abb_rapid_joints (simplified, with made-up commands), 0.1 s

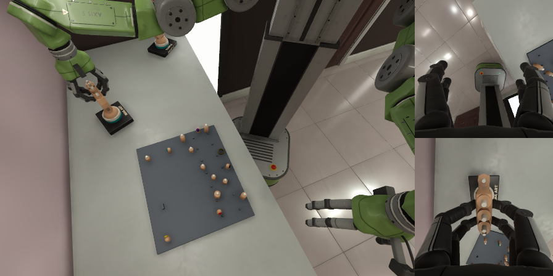R joints 62 18 45 40 134 129 -74, 334 -661 157, 0 0 -100, -83 56 -1, 19, tips 19 -16 145, 18 18 145, -18 18 145, -18 -17 145. L joints -11 9 48 53 125 141 -134, 562 105 167, 0 0 -100, 0 -100 0, 126, tips 18 74 147, 18 -74 147, -18 -74 147, -18 74 147. Torso joints 811. Base. Camera 674 -182 638, -47 -13 -87, -24 97 -1
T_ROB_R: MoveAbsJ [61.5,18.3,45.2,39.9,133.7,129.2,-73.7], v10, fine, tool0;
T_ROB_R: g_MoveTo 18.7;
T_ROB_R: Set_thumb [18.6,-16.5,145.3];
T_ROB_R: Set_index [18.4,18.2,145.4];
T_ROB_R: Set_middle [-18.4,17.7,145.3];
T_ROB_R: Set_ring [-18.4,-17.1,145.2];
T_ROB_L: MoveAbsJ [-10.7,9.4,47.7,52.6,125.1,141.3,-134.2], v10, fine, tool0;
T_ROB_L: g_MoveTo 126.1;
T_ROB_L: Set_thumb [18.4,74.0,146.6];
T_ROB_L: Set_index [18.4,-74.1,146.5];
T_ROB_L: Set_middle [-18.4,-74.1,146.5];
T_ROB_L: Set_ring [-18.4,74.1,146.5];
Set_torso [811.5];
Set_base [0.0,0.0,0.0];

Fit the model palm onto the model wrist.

T_ROB_R: MoveAbsJ [61.5,18.1,43.6,40.7,135.0,127.2,-72.3], v80, fine, tool0;
T_ROB_R: g_MoveTo 3.7;
T_ROB_R: Set_thumb [18.6,8.3,132.9];
T_ROB_R: Set_index [18.4,-16.2,125.9];
T_ROB_R: Set_middle [-18.4,-16.6,126.0];
T_ROB_R: Set_ring [-18.4,16.9,125.9];
Set_base [-0.1,0.2,0.0];
